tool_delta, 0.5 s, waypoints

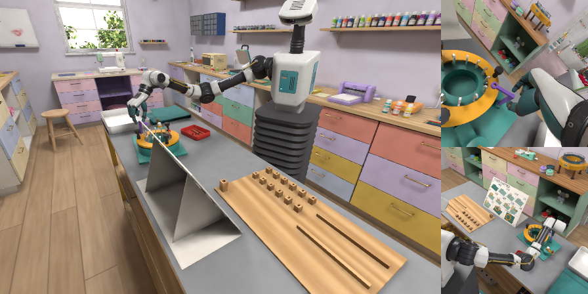R -399 376 998, -2 100 -9, -56 -9 -83, 13, tips 15 27 124, 15 66 125, 7 43 73, -10 40 65, -22 40 58. Base. Camera 504, 0 46 89, 100 -1 0

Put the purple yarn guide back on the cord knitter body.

R501503460502499500509t500494500i500507500m500500501r500500501l500499502 B500500500
